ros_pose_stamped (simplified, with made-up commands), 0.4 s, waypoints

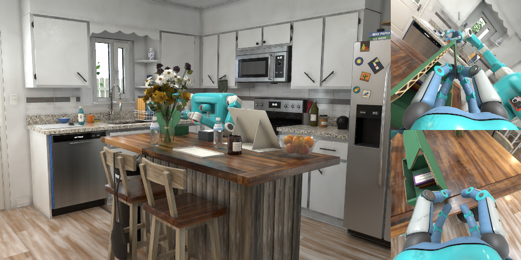R 523 -288 1113, 38 74 -55, 46 -67 -59, 30, tips 0 -22 123, 22 0 123, 0 22 123, -22 0 123. L 484 28 1118, 3 -100 9, -3 9 100, 0, tips 0 7 122, 7 0 123, 0 -6 123, -9 0 122. Base. Camera 2505 2228 1340, -70 -70 -12, -70 71 0
right_pose: {position: {x: 0.5232, y: -0.2883, z: 1.1128}, orientation: {x: -0.870, y: -0.141, z: -0.277, w: 0.382}}
right_gripper: {position: 0.0298}
right_thumb: {thumb_x: 0.0000, thumb_y: -0.0217, thumb_z: 0.1235}
right_index: {index_x: 0.0219, index_y: 0.0000, index_z: 0.1230}
right_middle: {middle_x: 0.0000, middle_y: 0.0216, middle_z: 0.1234}
right_ring: {ring_x: -0.0215, ring_y: 0.0000, ring_z: 0.1233}
left_pose: {position: {x: 0.4845, y: 0.0276, z: 1.1179}, orientation: {x: 0.673, y: 0.000, z: 0.019, w: 0.739}}
left_gripper: {position: 0.0000}
left_thumb: {thumb_x: 0.0000, thumb_y: 0.0066, thumb_z: 0.1222}
left_index: {index_x: 0.0071, index_y: 0.0000, index_z: 0.1231}
left_middle: {middle_x: 0.0000, middle_y: -0.0062, middle_z: 0.1227}
left_ring: {ring_x: -0.0086, ring_y: 0.0000, ring_z: 0.1219}
base: {forward: 0.0000, left: 0.0000, turn_left: 0.000}

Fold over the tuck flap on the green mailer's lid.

right_pose: {position: {x: 0.5232, y: -0.2884, z: 1.1126}, orientation: {x: -0.870, y: -0.141, z: -0.277, w: 0.382}}
right_thumb: {thumb_x: 0.0000, thumb_y: -0.0219, thumb_z: 0.1235}
right_index: {index_x: 0.0222, index_y: 0.0000, index_z: 0.1231}
right_middle: {middle_x: 0.0000, middle_y: 0.0218, middle_z: 0.1236}
right_ring: {ring_x: -0.0218, ring_y: 0.0000, ring_z: 0.1235}
left_pose: {position: {x: 0.4836, y: 0.0268, z: 1.1254}, orientation: {x: 0.676, y: 0.061, z: -0.037, w: 0.734}}
left_thumb: {thumb_x: 0.0000, thumb_y: 0.0082, thumb_z: 0.1223}
base: {forward: 0.0001, left: 0.0000, turn_left: 0.000}
